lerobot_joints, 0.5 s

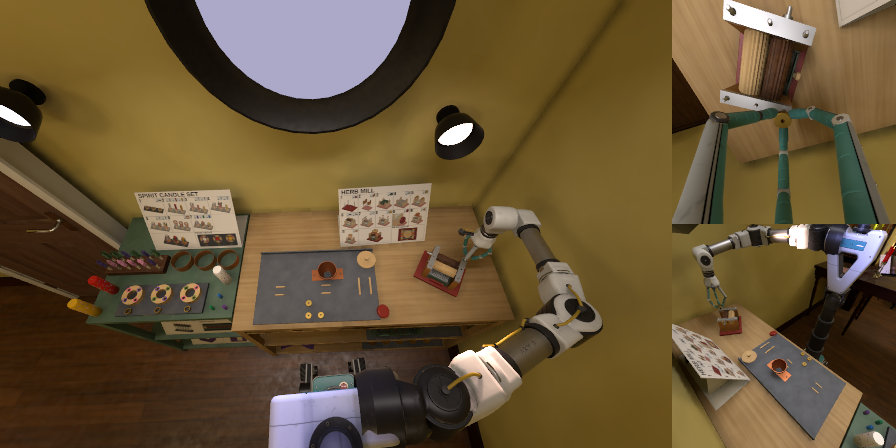R joints 74 74 -87 64 -91 77 -139, 500 -607 148, 0 -3 -100, 64 -77 2, 20, tips 0 -17 198, 12 8 199, -16 9 199. Torso joints 522. Base. Camera 45 -19 1184, 54 -4 -84, -8 -100 -1
{"j1.pos": 73.9, "j2.pos": 74.2, "j3.pos": -86.9, "j4.pos": 64.4, "j5.pos": -90.8, "j6.pos": 76.6, "j7.pos": -139.5, "grip.pos": 12, "thumb_x.pos": 0.0, "thumb_y.pos": -17.2, "thumb_z.pos": 198.4, "index_x.pos": 11.7, "index_y.pos": 7.7, "index_z.pos": 198.8, "middle_x.pos": -16.3, "middle_y.pos": 8.6, "middle_z.pos": 199.3, "t1.pos": 522.4, "forward.pos": 0.0, "left.pos": 0.0, "turn_left.pos": 0.0}

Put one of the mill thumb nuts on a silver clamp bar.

{"j1.pos": 73.1, "j2.pos": 73.0, "j3.pos": -86.6, "j4.pos": 62.7, "j5.pos": -90.3, "j6.pos": 76.5, "j7.pos": -154.5, "grip.pos": 3, "thumb_x.pos": -1.0, "thumb_y.pos": 1.0, "thumb_z.pos": 192.4, "index_x.pos": -9.3, "index_y.pos": -4.3, "index_z.pos": 189.8, "middle_x.pos": 10.5, "middle_y.pos": -8.3, "middle_z.pos": 186.4, "t1.pos": 522.4, "forward.pos": -0.1, "left.pos": 0.1, "turn_left.pos": 0.0}
